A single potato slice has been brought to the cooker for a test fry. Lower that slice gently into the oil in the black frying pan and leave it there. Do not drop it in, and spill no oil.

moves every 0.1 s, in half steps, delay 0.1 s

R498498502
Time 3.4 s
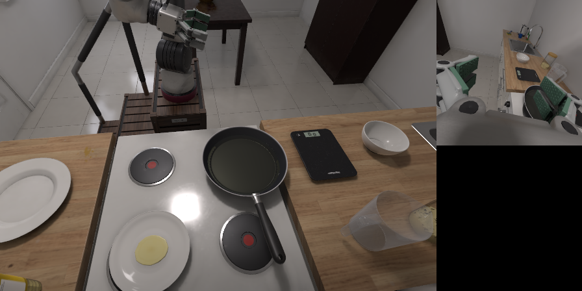C551 R493570420595529496496501400112

R494500488500502500500
R487506466502506502500
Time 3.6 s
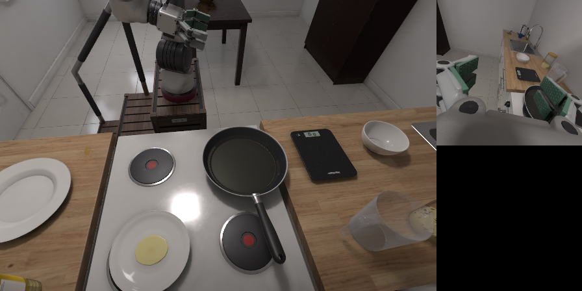C551 R493570420595530496496501400112

R481512440503510505500
R478518419505514505500
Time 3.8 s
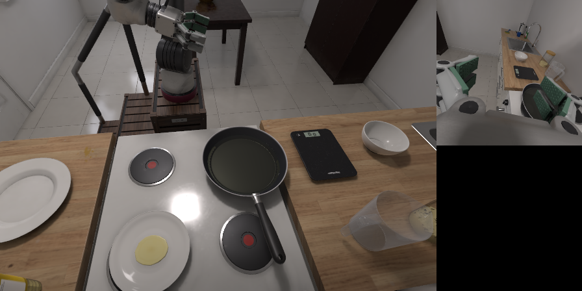C551 R491571415595531494493502400112

R473522405505520507500
R470524399506522510500
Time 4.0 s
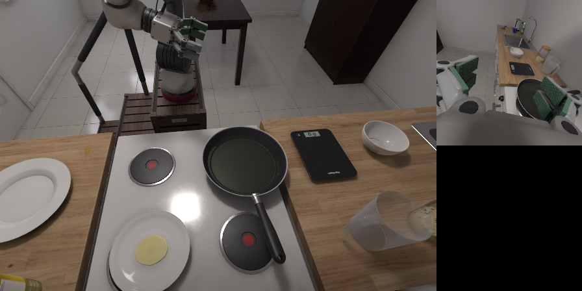C551 R490573409594532491490503401112

R470524397506524512500
R469526394506526512500
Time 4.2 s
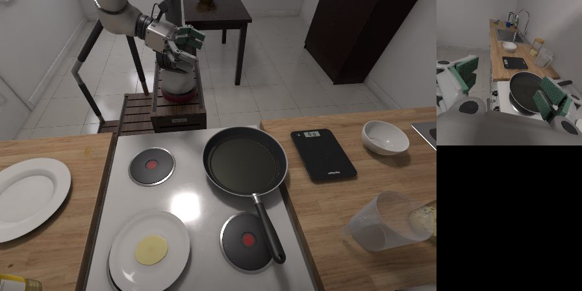C551 R486576395592536484480505402112

R468528396506528512500
R468528396508528512500
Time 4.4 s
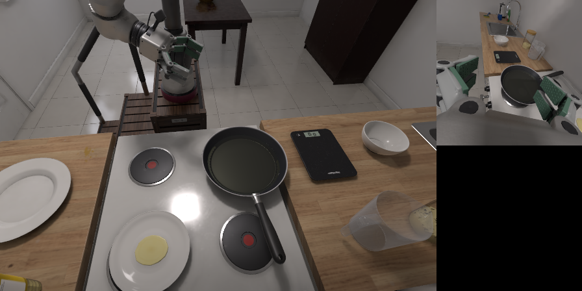C551 R484579387589539478474506404112

R470530397508528512500
R470530397508530512500
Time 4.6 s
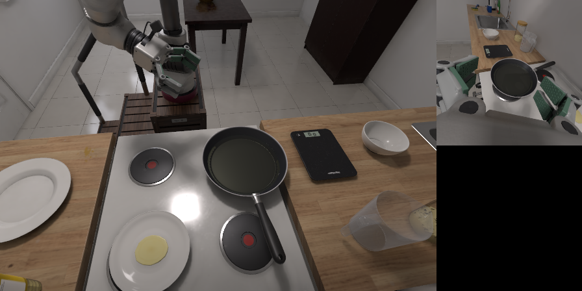C551 R480583373584545470462508408112

R470532399506530512500
R470530399506530512500
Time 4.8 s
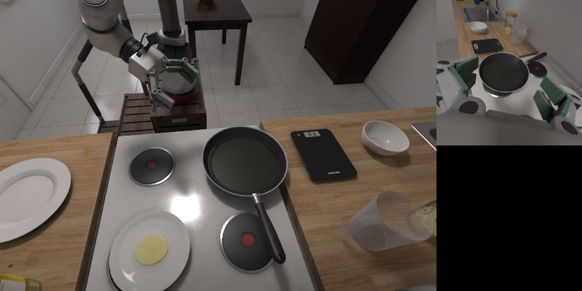C551 R478586362579549463453509412112

R470532399507530514500
R470534399507530514500
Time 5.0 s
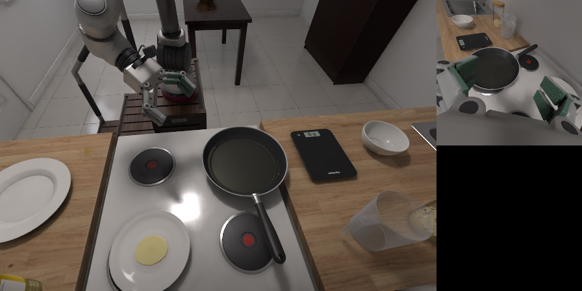C551 R475590351573553457444510418112

R470534399505530513500
R470534399506530512486
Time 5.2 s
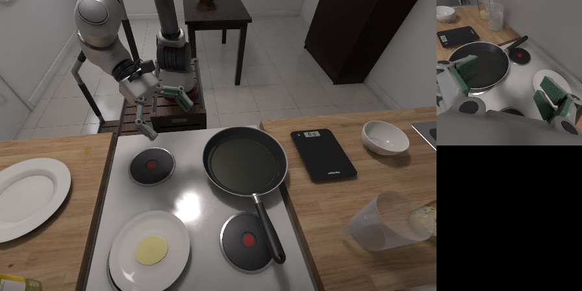C551 R472594340566558452436509424112

R471536401506530512500
R471538401507530514500
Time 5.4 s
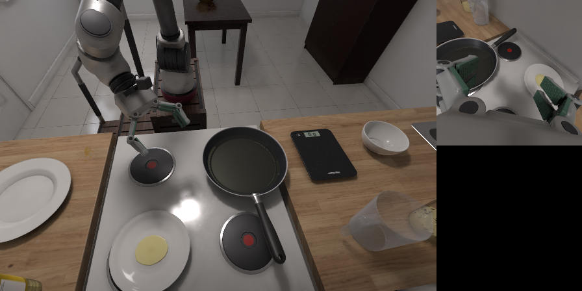C551 R469598329558562447428508431112

R473540402505528513500
R475542402506528512500
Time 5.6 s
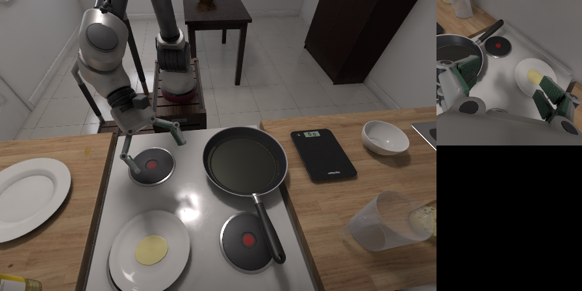C551 R467603319550566444421507439102

R475546404506526512500
R476548406504524511500
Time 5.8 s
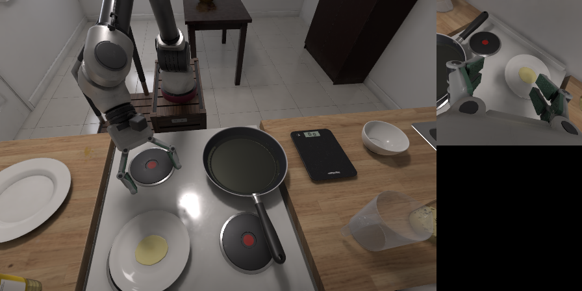C551 R464608308542569441416505446098

R478552407504524509500
R482554410504524509500
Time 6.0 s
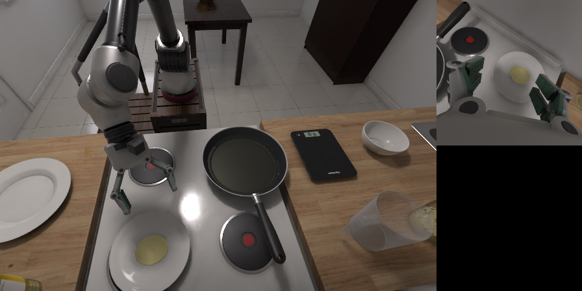C551 R462613298535572440412503453098

R484556416502518509500
R488556427501512506500
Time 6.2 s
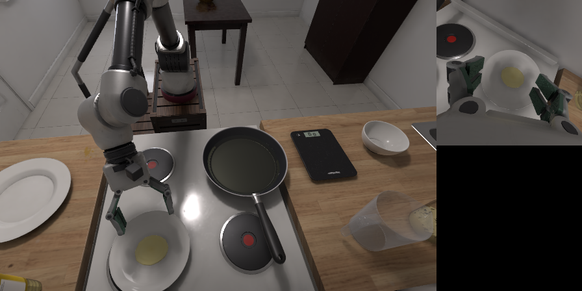C551 R461620289528574439408502460098

R492552445
R496544462
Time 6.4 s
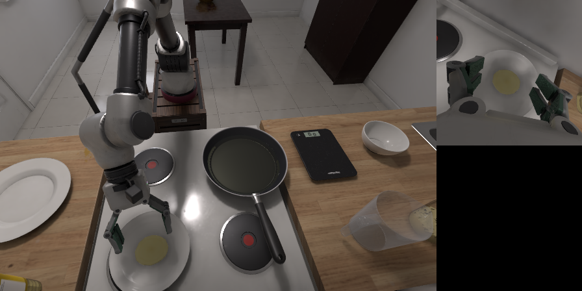C551 R460626282524575439407500463098

R499532479
R500520490
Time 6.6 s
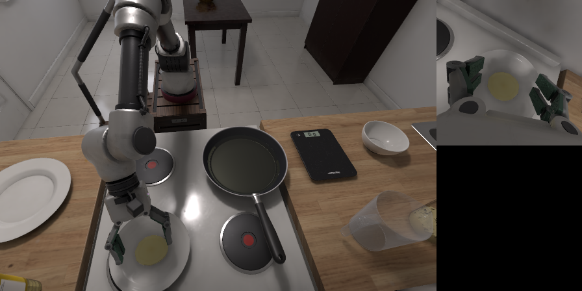C551 R460631278524575439407500463098

R499508496
hold
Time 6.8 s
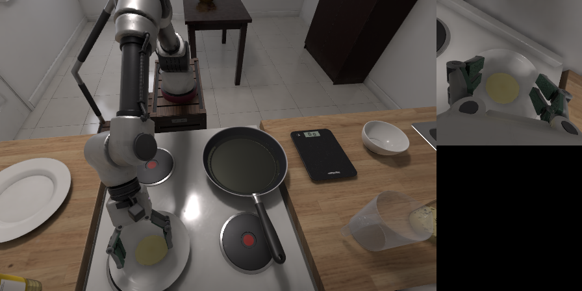C551 R460633277524575438407500463098

hold
hold
hold
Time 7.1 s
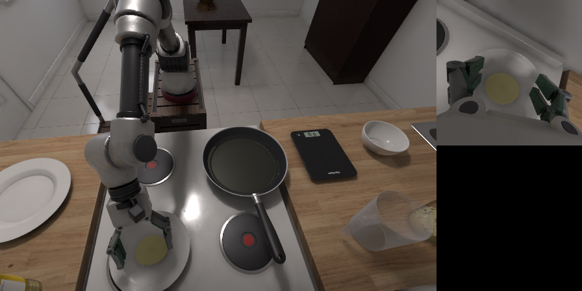C551 R460633277524575438407500464098

hold
R497494503
R497492503
hold
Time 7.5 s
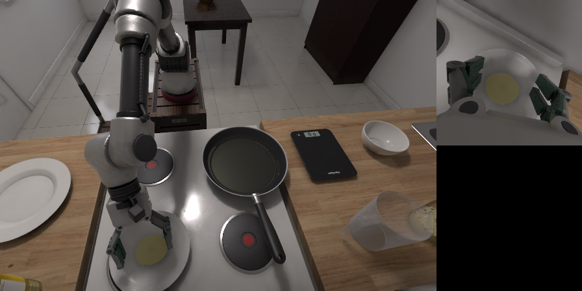C551 R460633277524575438407500464098

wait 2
R500500502
R500504502
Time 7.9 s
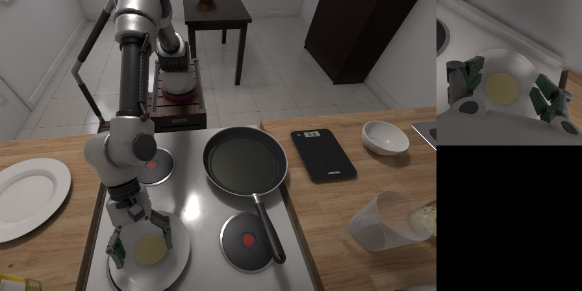C551 R460632277524575438407500464098

R500506500
R500506500
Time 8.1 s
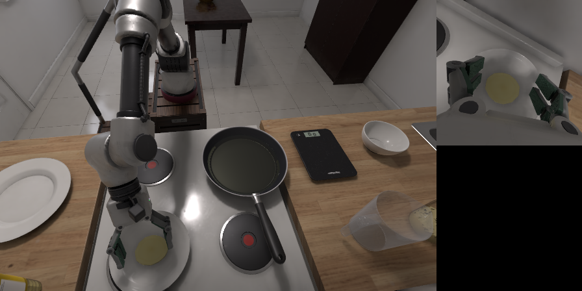C551 R460633277524575438407500464098

R500506500
R500508500
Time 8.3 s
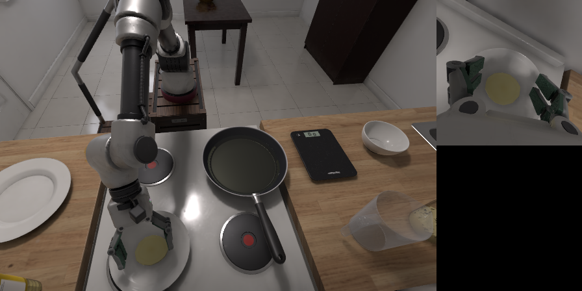C551 R460634277524575438407500464098

R500508500
R502506500
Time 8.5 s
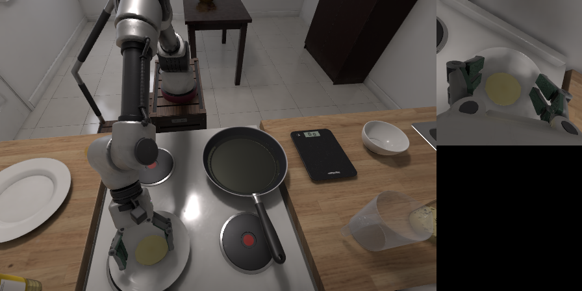C551 R460635277524575438407500464098

R502506500
R500508500
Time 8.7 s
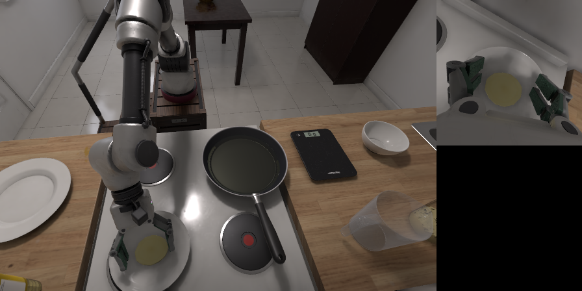C551 R461636276524575438407500464098

R500508500
R500508502
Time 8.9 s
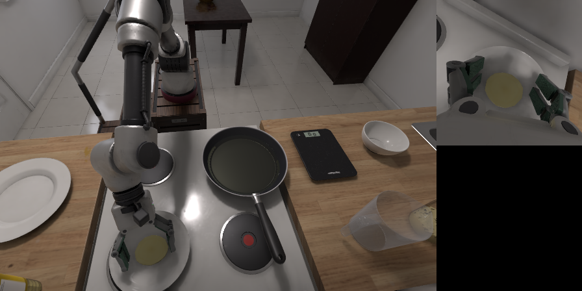C551 R461638276524575438407500464098

R500508502
R498508502
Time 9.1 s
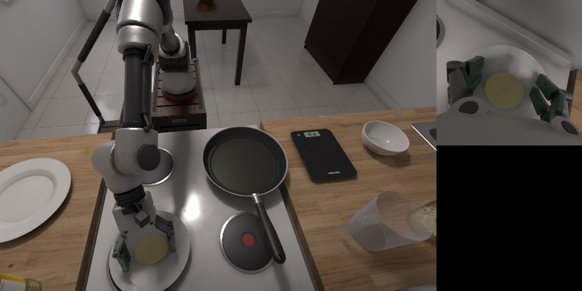C551 R461639276524575438407500464098

R498508502
R497508503
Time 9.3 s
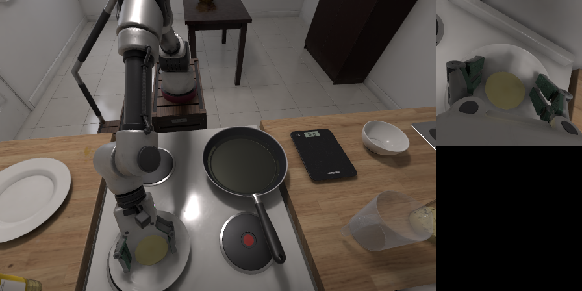C551 R461640276524575438407500464098

R497508503
R498496502
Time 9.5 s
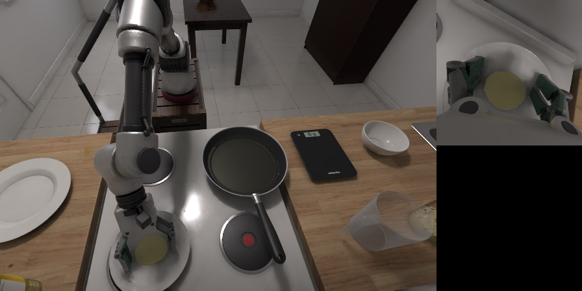C551 R461641276524575438407500464098

hold
hold
